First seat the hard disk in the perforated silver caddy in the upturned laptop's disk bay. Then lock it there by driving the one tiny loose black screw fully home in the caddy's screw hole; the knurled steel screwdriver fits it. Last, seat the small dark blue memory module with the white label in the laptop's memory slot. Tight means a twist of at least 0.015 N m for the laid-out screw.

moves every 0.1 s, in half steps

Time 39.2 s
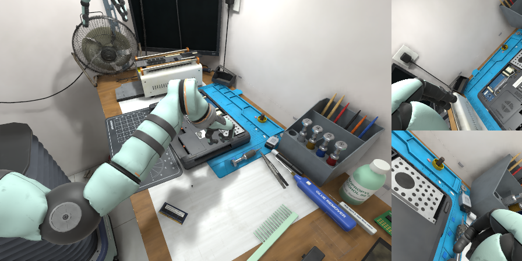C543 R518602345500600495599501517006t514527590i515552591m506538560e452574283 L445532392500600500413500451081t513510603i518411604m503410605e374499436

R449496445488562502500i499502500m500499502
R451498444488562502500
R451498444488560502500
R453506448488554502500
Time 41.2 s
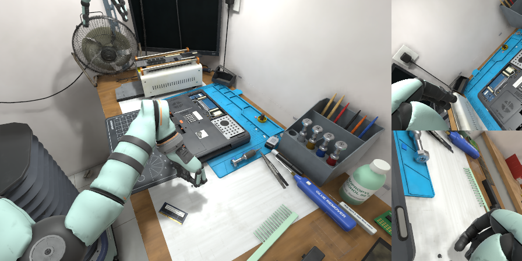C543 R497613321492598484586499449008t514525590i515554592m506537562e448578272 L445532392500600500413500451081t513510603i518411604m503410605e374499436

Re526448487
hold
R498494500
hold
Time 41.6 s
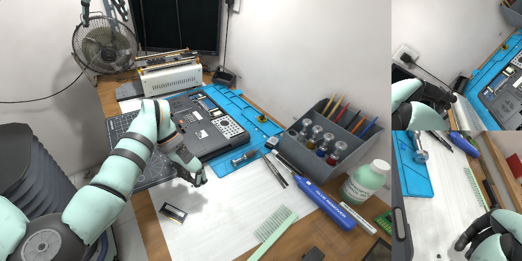C543 R497613321491598485586500449008t514525590i515554592m506537562e452571270 L445532392500600500413500451081t513510603i518411604m503410605e374500436

hold
R498498500500496500500t500499500i500501500
R498498500500488500500
R498500500500480500500
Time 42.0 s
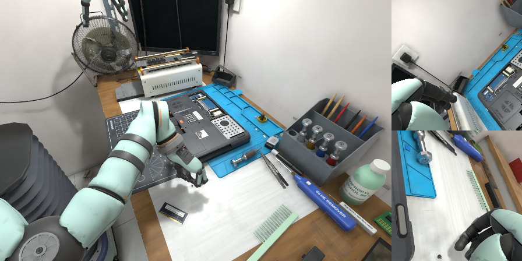C543 R498613321492598484589500454009t514524590i515555592m506537562e451571269 L445532392500600500413500451081t513510603i518411604m503410605e374500436

R498500500498474500500
R500502500498470500500
R500502502498468500500
R500502500498466500500
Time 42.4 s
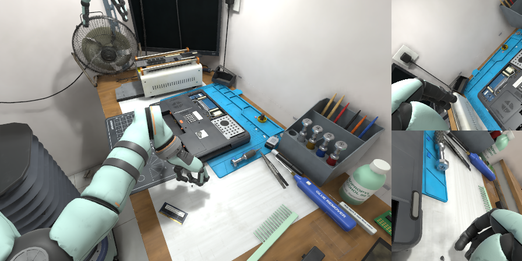C543 R498614321496598481597500476009t514524590i515555592m506537562e450571265 L445532392500600500413500451081t513510603i518411604m503410605e374500436

R500502500500468500500
R500504500500472500500
R498504500498476500500
R498504500500484500500
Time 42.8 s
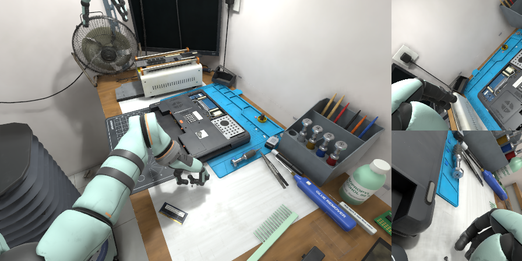C543 R499616321499598479600500497009t514524590i515555592m506537562e449570260 L445532392500600500413500451081t513510603i518411604m503410605e374500436

R498504500
R498504500500498500500
R498502500
hold
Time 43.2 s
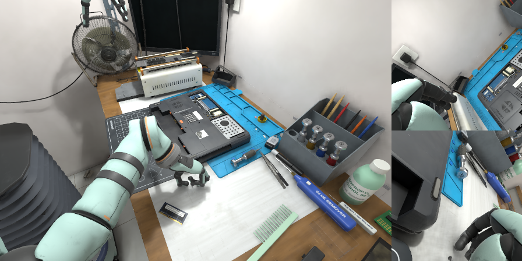C543 R499617321500598479600500499009t514524590i515555592m506537562e449571259 L445532392500600500413500451081t513510603i518411604m503410605e374500436

hold
hold
R498488500500498500500t500501500i500499500
R498482500500496500500t500503499i500497499m500500499
R498480500500496500500t500501500i500499500m499500500
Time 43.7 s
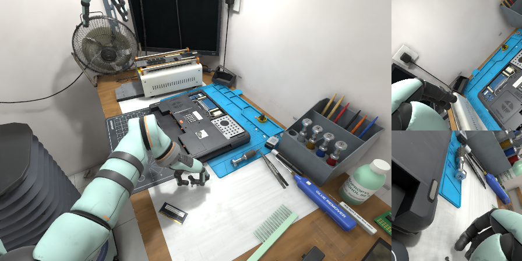C543 R499616321500598480600500500008t514525590i515554591m506537562e449570259 L445532392500600500413500451081t513510603i518411604m503410605e374500436

R498480500500496498500t500502499i500497499m500500499
R500486500t500500501i500500501m500500501
Rt500501500i500498499
Rt500499501i500501501
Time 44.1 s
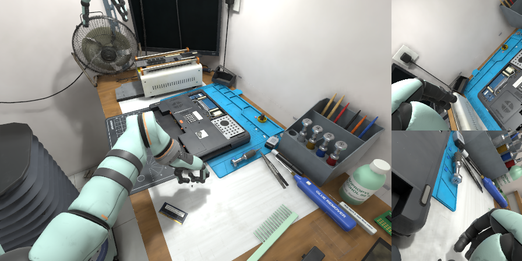C543 R499614321501598479600499502006t514526590i515553591m505537562e449569258 L445532392500600500413500451081t513510603i518411604m503410605e374500436

hold
R496496501 L496498501
R496494501 L496504501e502500498
Re509504502 L498512502e498502500
R498494500e512512500 L500520502e500508500
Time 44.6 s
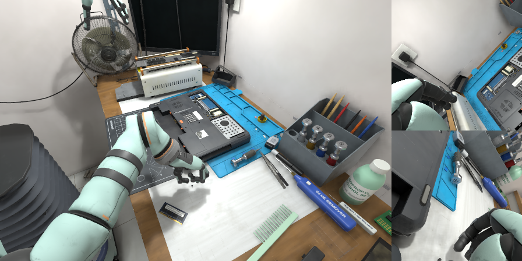C543 R499613321501598479600499502007t514525590i515553592m505537562e450569258 L445534392500600500413500451081t513510603i518411604m503410605e374499436

Re516520499 L500526502e502516502
Re518524499 L498530502e503522504
R498492500e520524500 L498532500498500500500e505526503
Re520524500 L496532499e507528503
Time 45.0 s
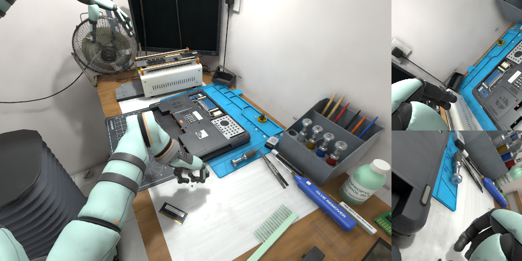C543 R499613321501598480600499502007t514525590i515553592m505537562e453574257 L446543392499600499413499451081t513510603i518411604m503410605e374503436

Re521524502 L494530501e507530505
R498496500e519522502 L494526499e507526503
Re517520505 L496522499e504522501
R498496500e513516506 L496514499502500500500e502514500
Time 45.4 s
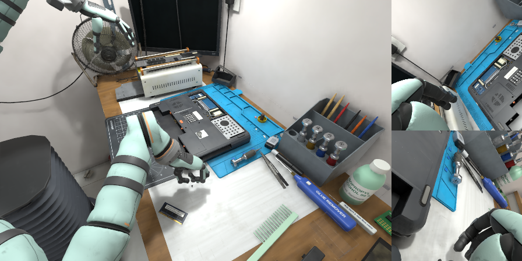C543 R499613321501598480600499502007t514525590i515553592m505537562e457578257 L445549392499600499413499451081t513510603i518411604m503410605e374508437

R498498500e509512504 L494506499e500506498
L494496499e498500498
R496496499
hold
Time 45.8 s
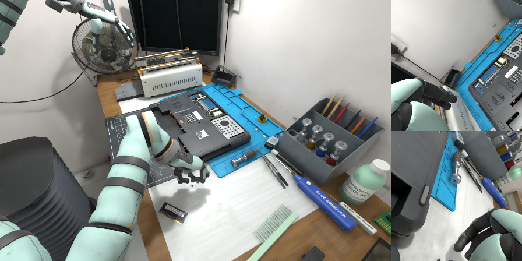C543 R499613321501598480600499502007t514525590i515553592m505537562e458579256 L445549392500600500413500451081t513510603i518411604m503410605e373508436

hold
hold
hold
Re507480503
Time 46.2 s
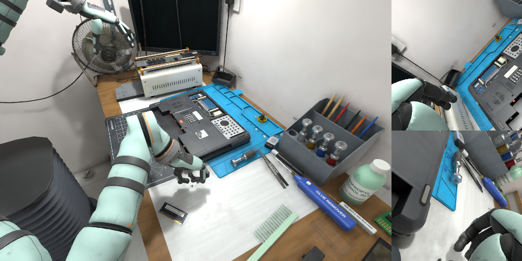C543 R499614321501598479600500502007t514525590i515553592m505537562e458579256 L445549392499600500413500451081t513510603i518411604m503410605e374508436

Re508458500
Re508454500
Re507460503
R498498500500500502500
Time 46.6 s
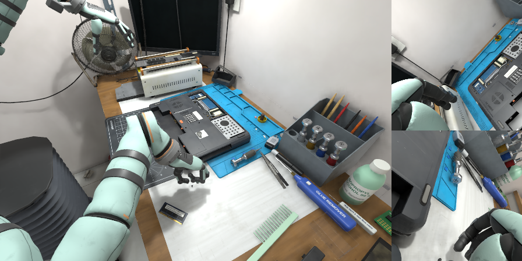C543 R499613321501598479600499502007t514525590i515553592m505537562e460569255 L445549392499600500413500451081t513510603i518411604m503410605e374508436

hold
hold
hold
R496502501
R496508501
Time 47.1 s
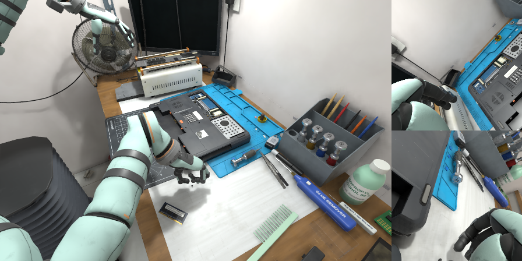C543 R499614321500598479600500502007t514525590i515553592m505537562e460569255 L445549392499600500413500451081t513510603i518411604m503410605e374508436

R496510501
R498508500
R498506500
R496504501
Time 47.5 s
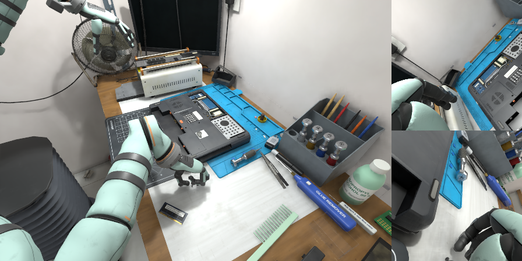C543 R499617321500598479600500502007t514525590i515553592m505537562e460570256 L445549392499600500413500451081t513510603i518411604m503410605e374508436

hold
hold
hold
R498500500
R498502500
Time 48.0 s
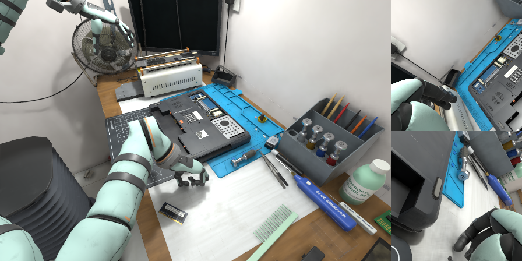C543 R499617321500598479600500502007t514525590i515553592m505537562e460571256 L445549392499600500413500451081t513510603i518411604m503410605e374508436

R498502500
R498502500
hold
hold
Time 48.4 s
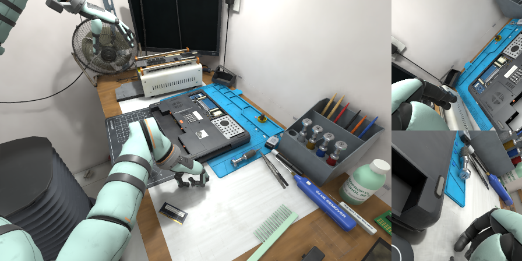C543 R499618321501598479600500502007t514525590i515553591m505537562e459571256 L445549392499600500413500451081t513510603i518411604m503410605e374508436

R498498502
Rt500503500i500498500
R498496500t500505500i500495500
hold
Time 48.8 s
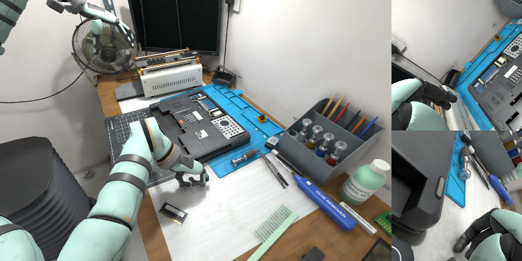C543 R499618321500598479600500502002t514529590i515550591m505537562e460571256 L445550392499600500413499451081t513510603i518411604m503410605e374508436

Ri500496500
Rt500502500i500496500
Rt500502500i500496500
Rt500503500i500496500
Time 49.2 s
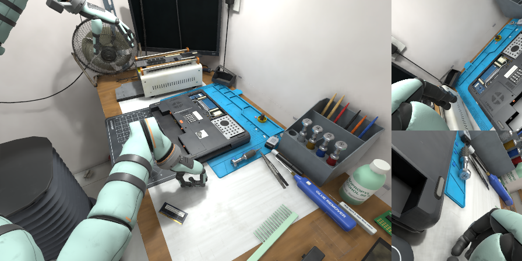C543 R499618321500598479600500502000t514531591i516546591m505537562e460571256 L445549392499600500413500451081t513510603i518411604m503410605e374508436

Rt500504500i500496500
Rt500504500
Rt500500499i500499499
Rt501503497i501497497m500500498
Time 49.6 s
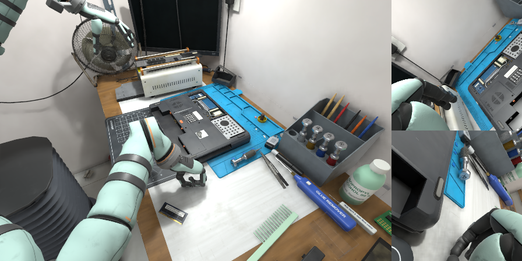C543 R499618321500598479600500502000t514532591i516545592m505537562e460571256 L445549392499600500413500451081t513510603i518411604m503410605e374508436

Ri501496497m500500497
hold
R496490501m500500497
R496484501m500500497
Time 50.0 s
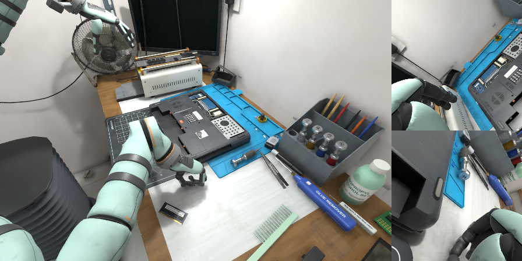C543 R499617321500598479600500502000t515532590i516544591m506537559e460571256 L445549392499600500413500451081t513510603i518411604m503410605e374508436

R498480500
R498480500m500500497
hold
hold
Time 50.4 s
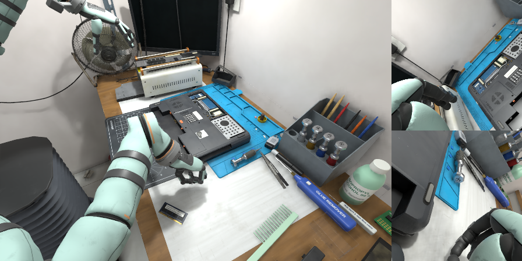C543 R499615321500598479600500502000t515532590i516544591m506537556e460569256 L445549392499600500413500451081t513510603i518411604m503410605e374508436

hold
R499486504m500501499
R502476508
R504462511
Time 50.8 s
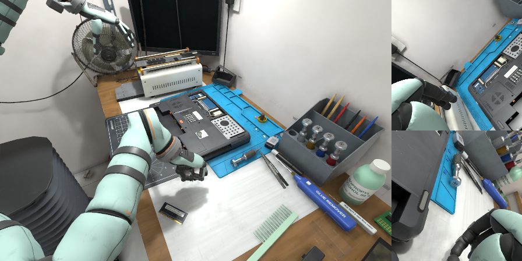C543 R500611322500598479600500502000t515532590i516544591m506538555e460569256 L445549392499600500413500451081t513510603i518411604m503410605e374508436

R509452515
R514452520506496501500
R517460523517494503500
R519474527528492507500
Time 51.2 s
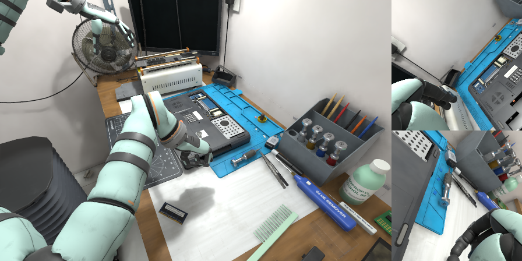C543 R504603327499599488600502505000t515532590i516544591m506538554e461566259 L445549392499600500413500451081t513510603i518411604m503410605e374508436

R525486532536488509500
R527494534543486510500
R529498533547486511500
R529498535547486511500
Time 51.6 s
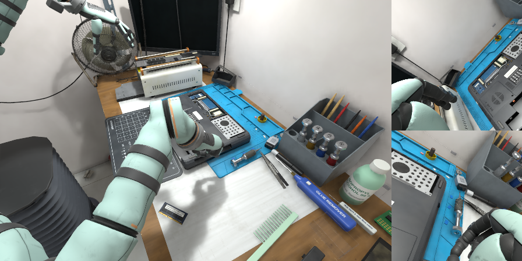C543 R510602336489597520598508517000t515532590i516544591m506538554e460570256 L445549392499600500413500451081t513510603i518411604m503410605e374508436

R529500535547486511500
R529500535547486511500
R529500535549486511500
R529502535549486509500
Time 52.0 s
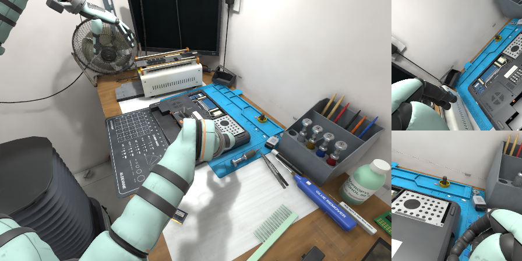C543 R517602344477583550595508531000t515532590i516544591m506538554e459579258 L445549392499600500413500451081t513510603i518411604m503410605e374508436

R529504535547486509500
R530504537547486511500
R528504537545488512500
R525506536540490508500
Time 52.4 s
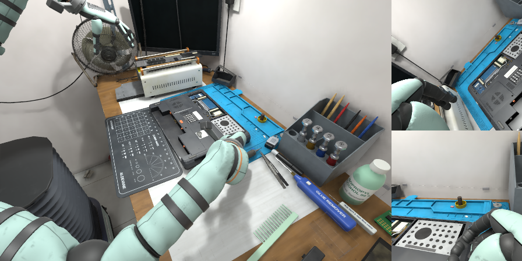C543 R523603353464559572590503543000t515532590i516544591m506538554e459589267 L445549392499600500413500451081t513510603i518411604m503410605e374508436

R523508532534492508500
R517512525521494504500
R510514518511498502500
R504510511
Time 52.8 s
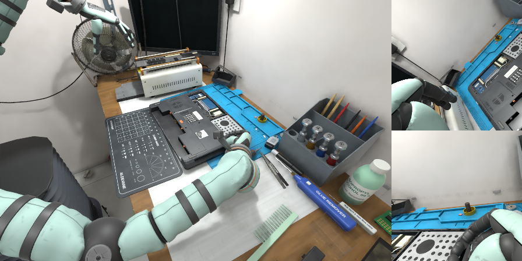C543 R527606358459547578588500547000t515532590i516544591m506538554e460594278 L445549392499600500413500451081t513510603i518411604m503410605e373508436

R501506506
hold
R498498500
R498496500
hold
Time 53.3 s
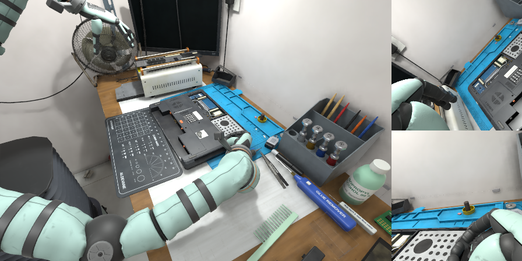C543 R528607359459547578589500546000t515532590i516544591m506538554e460594280 L445549392499600500413500451081t513510603i518411604m503410605e373508436

hold
hold
R496500499
R496502499
R496502501
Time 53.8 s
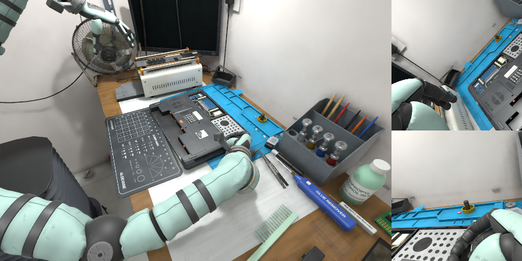C543 R528607359459547578589500546000t515532590i516544591m506538554e460594280 L445549392499600500413500451081t513510603i518411604m503410605e374508436

R496502501500498498500
R496502499
R496504501500500500500
R496504501
R496506501
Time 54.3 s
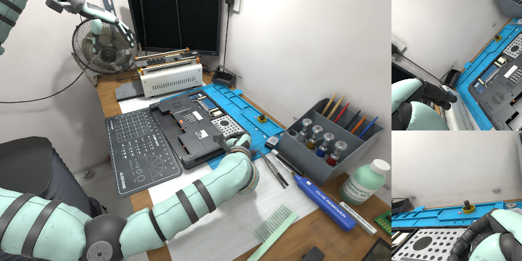C543 R528608359459548578588499547000t515532590i516544591m505538555e459595280 L445549392499600500413500451081t513510603i518411604m503410605e374508436

hold
hold
R496500501
R496496501
R496494501498510502500
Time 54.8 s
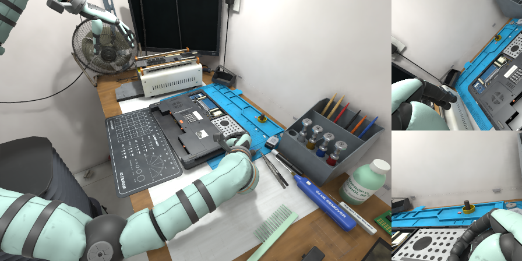C543 R528608359460548578589499546000t515532590i516544591m505538554e460595280 L445550392499600500413499451081t513510603i518411604m503410605e374508436

R496492499498520500500
R493492497498526500500
R493494497496528501500t500502500
R494496499496530499500m500499501
